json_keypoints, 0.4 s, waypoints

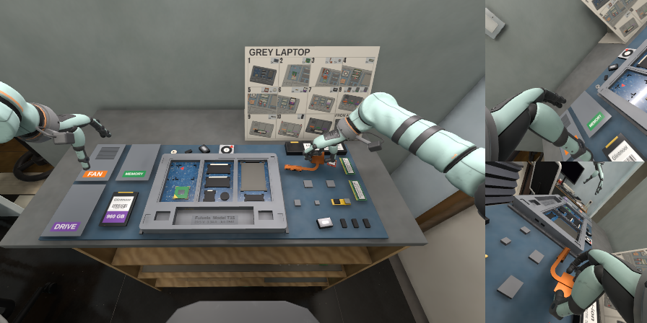R 541 -229 41, -11 2 -99, 12 99 0, 22, tips 13 15 91, 14 62 92, 5 37 56. L 461 333 186, 0 0 -100, -100 0 0, 81, tips 13 10 103, 18 -89 104, 3 -90 105. Base. Head 0 43. Camera 140 0 526, 64 0 -77, 0 -100 0
{"right": {"points": [555.1, -231.3, 160.3, 538.9, -249.9, 41.0, 544.1, -208.4, 41.1], "thumb": [13.3, 14.8, 91.2], "index": [13.7, 61.7, 92.1], "middle": [5.4, 36.8, 56.0]}, "left": {"points": [461.5, 333.0, 305.6, 411.0, 332.7, 185.7, 511.6, 332.7, 185.6], "thumb": [12.7, 10.3, 103.3], "index": [17.8, -89.0, 104.3], "middle": [3.4, -89.5, 105.2]}, "base": [0.0, 0.0, 0.000], "head": [-0.001, 0.752]}

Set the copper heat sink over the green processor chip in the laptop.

{"right": {"points": [547.6, -185.7, 204.2, 525.4, -193.2, 85.7, 533.4, -167.0, 85.7], "thumb": [14.4, 31.8, 85.2], "index": [17.0, 44.7, 84.2], "middle": [5.4, 37.8, 54.9]}, "left": {"points": [461.5, 333.6, 305.3, 411.1, 333.6, 185.4, 511.7, 333.7, 185.3]}, "base": [0.7, 0.7, -0.001]}
